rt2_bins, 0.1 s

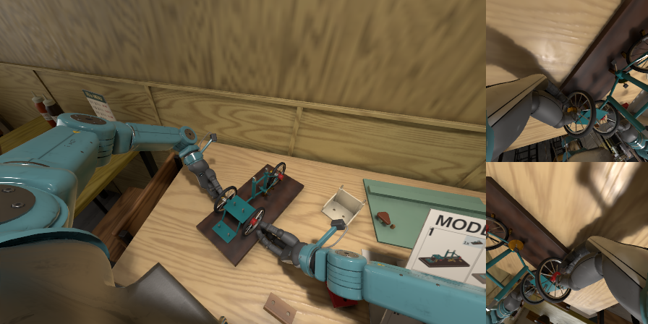R 388 156 66, 9 100 0, 0 0 -100, 16, tips 15 31 125, 21 62 125, 4 62 125. L 403 318 68, -30 -95 0, 0 0 100, 3, tips 15 -33 124, 16 -59 126, 7 -45 64. Base. Head 36 45. Camera 143 48 582, 57 42 -70, 59 -81 0

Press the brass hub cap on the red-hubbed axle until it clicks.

0 128 128 128 128 128 128 211 128 128 128 128 128 128 128 128 128 128 128 128 128 128 128 243 128 128 128 128 128 128 128 128 128 128 128 128 128 128
